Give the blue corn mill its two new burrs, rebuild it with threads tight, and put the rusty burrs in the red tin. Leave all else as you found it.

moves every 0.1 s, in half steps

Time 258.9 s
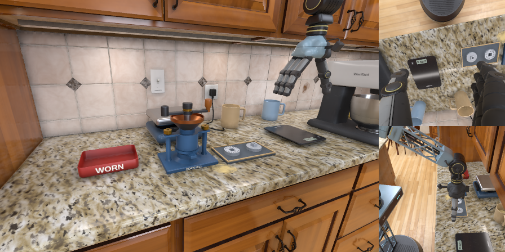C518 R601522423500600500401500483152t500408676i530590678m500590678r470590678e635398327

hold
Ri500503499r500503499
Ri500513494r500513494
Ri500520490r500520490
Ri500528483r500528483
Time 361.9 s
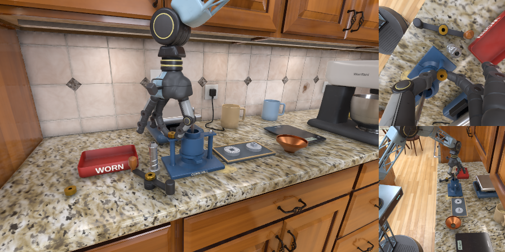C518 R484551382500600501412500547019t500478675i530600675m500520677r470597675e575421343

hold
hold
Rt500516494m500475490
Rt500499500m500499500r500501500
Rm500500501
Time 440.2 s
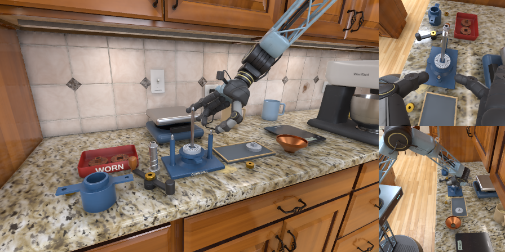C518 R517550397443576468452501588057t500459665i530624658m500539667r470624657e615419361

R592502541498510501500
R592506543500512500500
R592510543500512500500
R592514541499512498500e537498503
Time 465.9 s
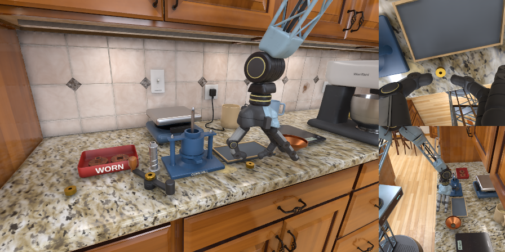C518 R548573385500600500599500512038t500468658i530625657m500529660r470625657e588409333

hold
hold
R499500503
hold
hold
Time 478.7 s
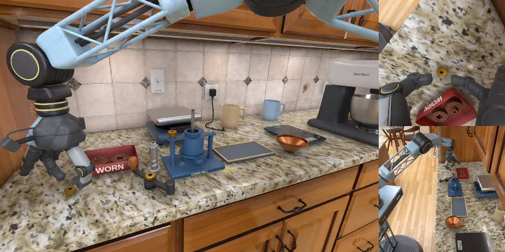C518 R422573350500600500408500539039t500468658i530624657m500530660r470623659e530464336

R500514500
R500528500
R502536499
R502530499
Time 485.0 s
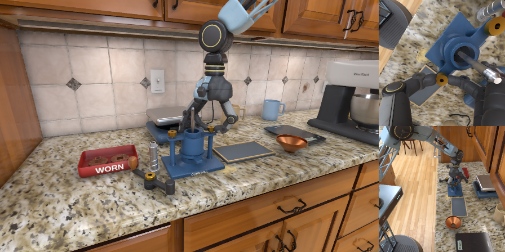C518 R515554394500600500413500550019t500477657i530595676m500520659r470605672e596415349

hold
R500502500500506500500r500500499
R500502500500536500500r500496502
R499504498500566500500r500494503
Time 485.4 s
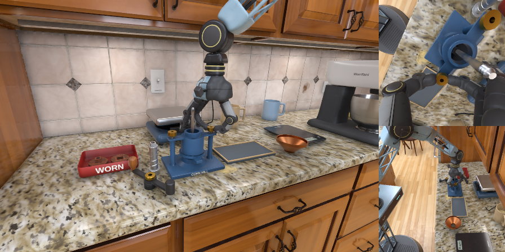C518 R515554394500600500419500558019t500477657i530595676m500520659r470602673e595415348

R499502498500582500500
R500502500500584500500
R498502501500584500500
R498502501500584500500
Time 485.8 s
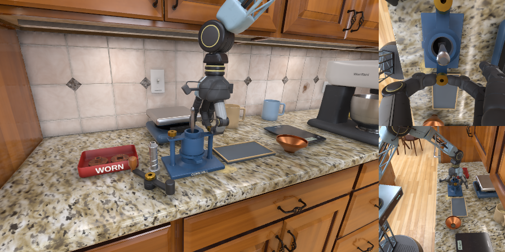C518 R515554394500600500473500596019t500477657i530595676m500520659r470596676e590413343

R498502501500586500500
R498502501500586500500
R498502501500584500500
R498502501500578500500
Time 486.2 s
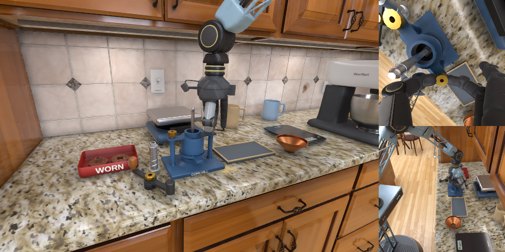C518 R515554394500600500526500596019t500477657i530595676m500520659r470596676e585412338

R498498501500550500500
R499494503500520500500
R499494503
hold
Rt500512494m500480490r500499500
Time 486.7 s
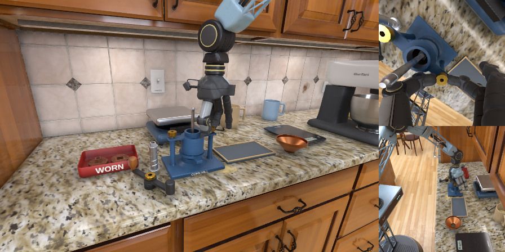C518 R515554394500600500547500588020t500477658i530595676m500520659r470595676e583412335

Rm500481490
Rt500509496m500486493
Rt500503499m500495498r500501500
Rt500499500m500499500
Rm500500499
Rt500499499m500500499
Rm500500499
Rt500497499m500502499
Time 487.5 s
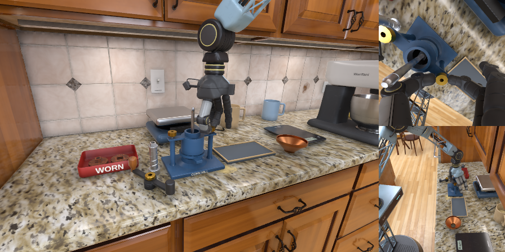C518 R514553394500600500547500588024t500475658i530595676m500522660r470596676e583412335

Rt500493500i500510495m500507500r500509495
Rt500491500i500516491m500508500r500517490
R500500500t500495500i500517490m500506501r500519489
Ri500515490m500502500r500518488
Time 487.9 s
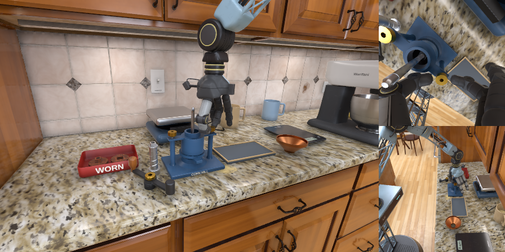C518 R514553394500600500547500588038t500468657i530608669m500529660r470611668e583412335

Ri500512492r500513490
Ri500509494r500508493
Ri500507495
Ri500505496
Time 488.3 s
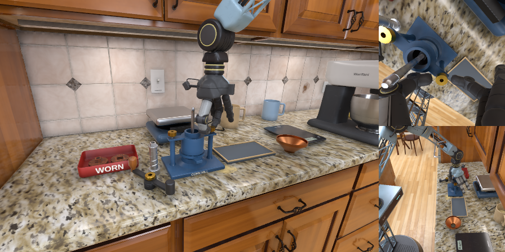C518 R514553394500600500547500588039t500468657i530622660m500530660r470623658e583412335

R500496500r500502499
R500492500
R502486499
R502480499
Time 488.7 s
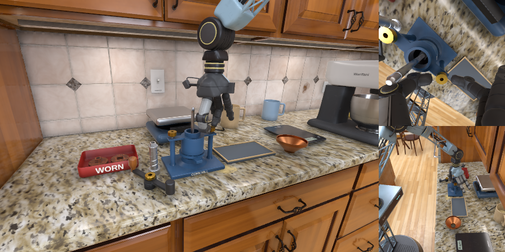C518 R514552394500600500547500588039t500468657i530625657m500530660r470624657e584411335

R500474500
R500472500
R500480500
hold
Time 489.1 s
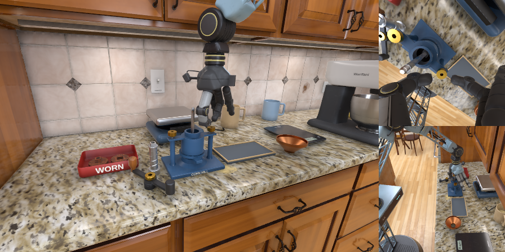C518 R514547394500600500547500588039t500468657i530625657m500530660r470624658e586410333

hold
hold
Rt500500501m500500501
Rt500494508m500507507
Rt500477518m500526517
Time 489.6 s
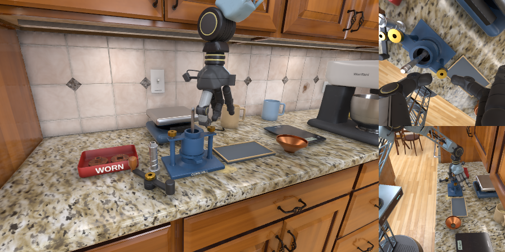C518 R514547394500600500547500588041t500467659i530625657m500531662r470624658e586410333

Rt500454519m500547518
Rt500453512m500551510
Rt500464503
Rt500479498m500517498
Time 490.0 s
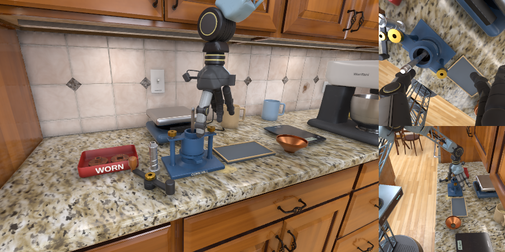C518 R514547394500600500547500588144t500418678i530625657m500585679r470624658e586410333

Rt500489497
hold
Rt500502499m500499499
Rt500503500m500490503
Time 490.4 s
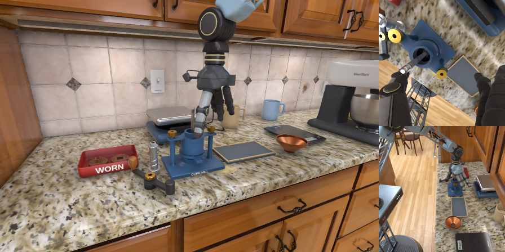C518 R514547394500600500547500588152t500409676i530625657m500590678r470624658e586410333

Rt500517506m500480506
Rt500519506m500480506
Rt500517505m500480504
Rt500511502m500479503
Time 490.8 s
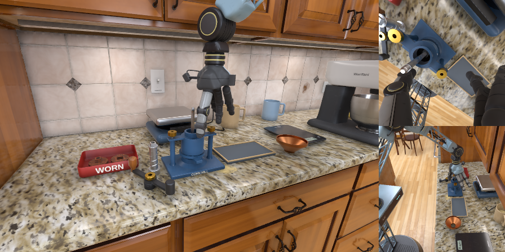C518 R514547394500600500547500588120t500426681i530625657m500569684r470624658e586410333

Rt500508501m500479502
Rt500507500m500479501
Rt500508500m500484500
Rt500508499m500489498
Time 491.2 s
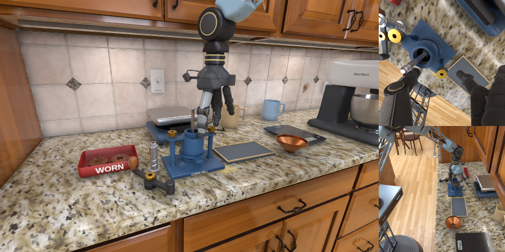C518 R514547394500600500547500588087t500435682i530625657m500545685r470624658e586410333

Rt500510499m500492498
Rt500511498m500494498
Rt500512498m500494498
Rt500492495m500491495e506500504
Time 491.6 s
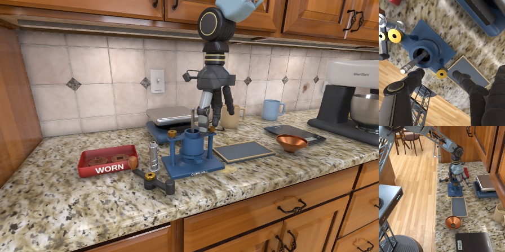C518 R514547394500600500547500588066t500447681i530625657m500536683r470624658e586410333

R502498499500492500500t500492495
R502496499500480500500t500495496
R499494498500466500500t500504498
R500494500500454500500t500509499
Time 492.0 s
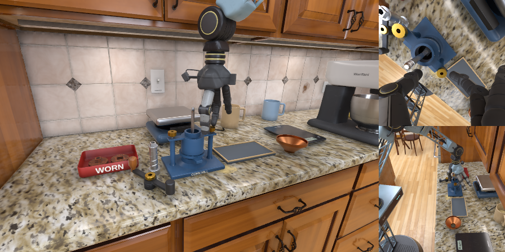C518 R514546394500600500535500594063t500442676i530625657m500528679r470624658e587410334

R503494501500442500500t500511500
R502494499500434500500t500512500
R502494499500430500500t500512500
R500494500500430500500t500512500
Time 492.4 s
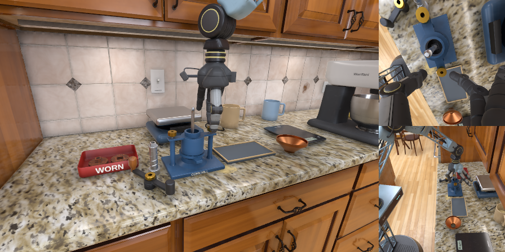C518 R515545394500600500489500599051t500454676i530625657m500528679r470624658e591410337

R502494499500430500500t500512500
R502492499500432500500t500512500
R502492499500438500500t500507498i500498501m500488496r500499500
R500494500500446500500t500501500i500499500m500500499r500501499
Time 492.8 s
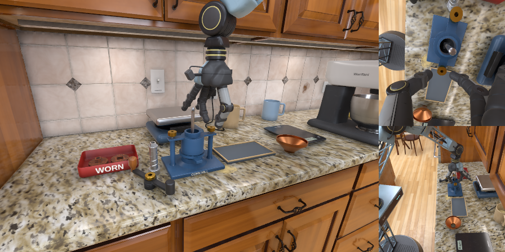C518 R515543394500600500443500582036t500467676i530624658m500526678r470623659e595410340

R500496500500460500500t500502500i500501499m500502500
R502496499500472500500t500502501r500503497
R502496499500486500500t500503500r500504496
hold
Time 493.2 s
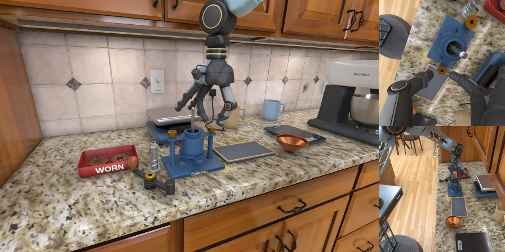C518 R515542394500600500426500567036t500469676i530625656m500528678r470621660e596410341

R500500500500500500500
hold
R500502500
R499510503
R499518503
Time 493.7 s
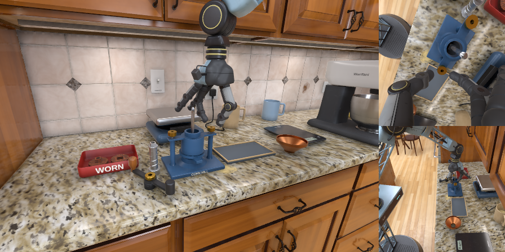C518 R515543394500600500426500567035t500469676i530625656m500528678r470621660e596410342

R499526503
R500526500
R502522499
R502516499
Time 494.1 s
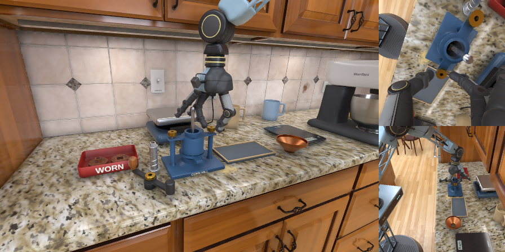C518 R515548395500600500426500567035t500469676i530625656m500528678r470621660e594412344

R500508500500500500500
hold
hold
hold
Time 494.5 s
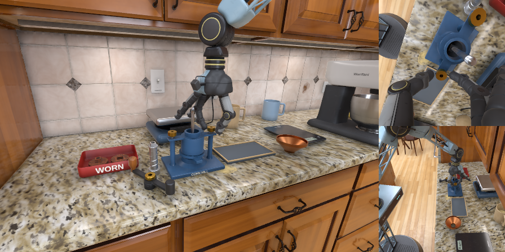C518 R515550395500600500426500567035t500469676i530625656m500528678r470621660e594412344

R496488501506500506500
R489480504513500513500
R480480496516500518500
R470490491514500516500
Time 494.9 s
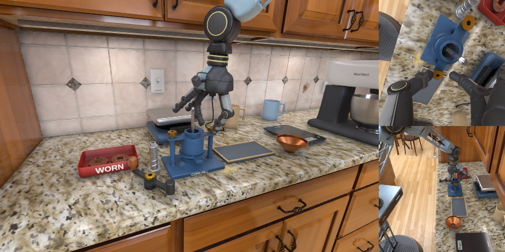C518 R512546394491599509426488566038t500467676i530625656m500528678r470621660e596409340

R461496498510500511500
R461500511t500504499
R468502525t500505499
R480502536t500506499
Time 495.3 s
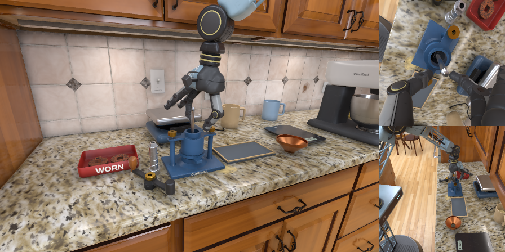C518 R504546397488599511427483566036t500468676i530625656m500528678r470621660e593410339

R497502541t500506499e501516529
R513502540
R525502532t500501500
R532500519t500498500
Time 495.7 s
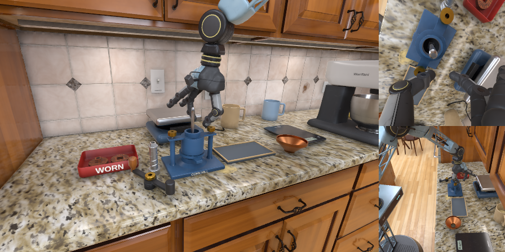C518 R507546404488599511427483566032t500473675i530625656m500528678r470621660e595412344

R537500504t500497501
R537500492
R530500477t500495501
R520502466
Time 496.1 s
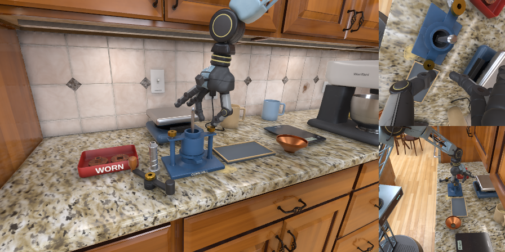C518 R513546403487598512427483566030t500474675i530625656m500528678r470621660e599409342

R503502459t500493502
R488504458t500492502
R473504465t500493502
R463506477t500495502
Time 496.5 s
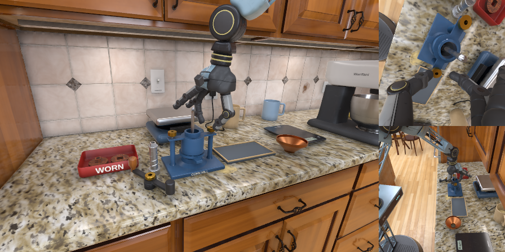C518 R512546395488599512427483566039t500466676i530625656m500528678r470621660e598407338

R460506494
R461504509t500501500
R470502523t500504500
R480502534t500506499
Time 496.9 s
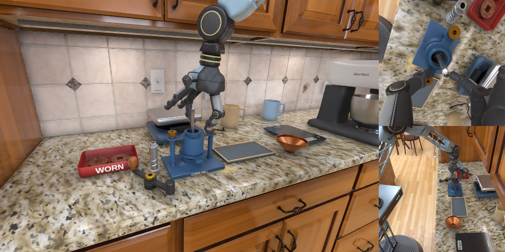C518 R504546396488599511427484566042t500462677i530625656m500528678r470621660e594410340

R495502542t500508499
R513504544t500509498
R530502541
R538500525
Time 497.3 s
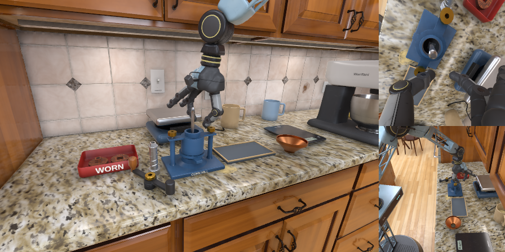C518 R506547403488599511427483567032t500472675i530625656m500528678r470621660e594412344

R535500505
R534500489t500498500
R528500476t500497501
R520500466t500495501
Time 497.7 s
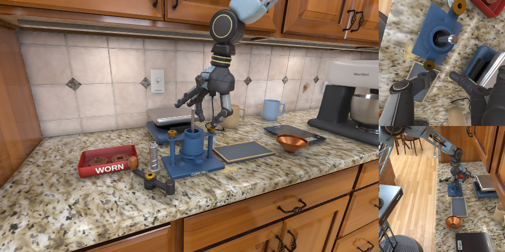C518 R514546402487598512427483566030t500475674i530625656m500528678r470621660e599409342

R503502459t500494502
R488504458t500493502
R474504466t500493502
R463506478
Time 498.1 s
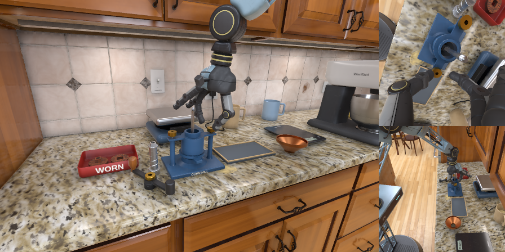C518 R512546395488599512427483566037t500468676i530625656m500528678r470621660e598407338

R460506494
R461506509
R468504523t500502500
R478504535t500504500
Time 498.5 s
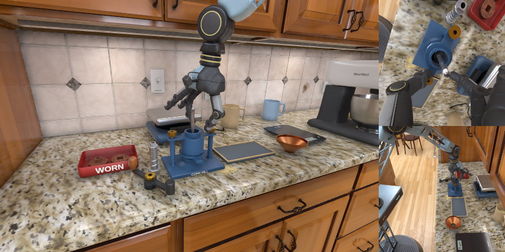C518 R504546396488599511427484566041t500464677i530625656m500528678r470621660e594410340

R495504542t500506499
R513504544t500506499
R530504539t500503499
R535502524
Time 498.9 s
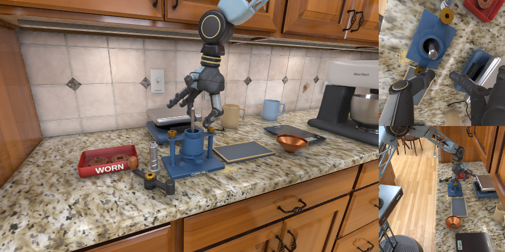C518 R507547404488599511427483567033t500472675i530625656m500528678r470621660e594412344

R535500505t500499501
R534500489
R530500475t500497501
R520502466t500495501
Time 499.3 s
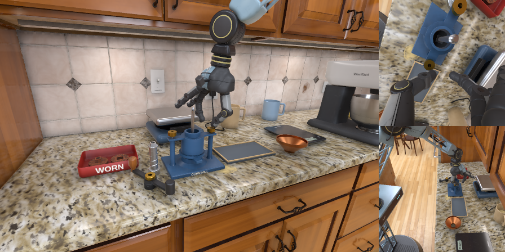C518 R514547402487598512427483566030t500475675i530625656m500528678r470621660e598409342

R503502459t500493501
R488502458t500492502
R472504465t500493502
R465506476497500499500
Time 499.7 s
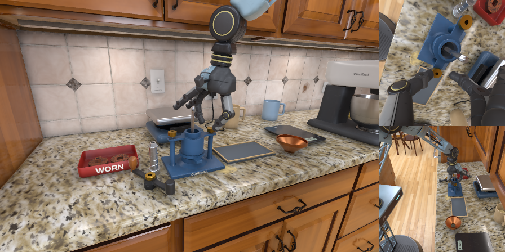C518 R512546395488599512427483566038t500467676i530625656m500528678r470621660e598407338

R473508482494500494500
R491510484487500487500
R516514499484500484500t500502499
R535518516484500484500t500503499e499524540
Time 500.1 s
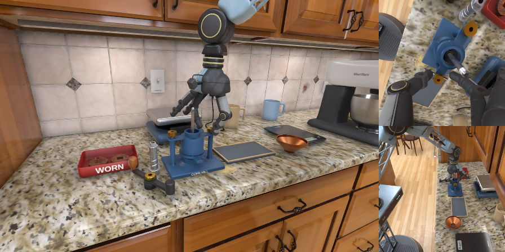C518 R512549393497600503425496567038t500467677i530625656m500528678r470621660e594411341

R529514518t500504499e502518531
R513506506496500495500e503508514
Re499502503
Rt500501500
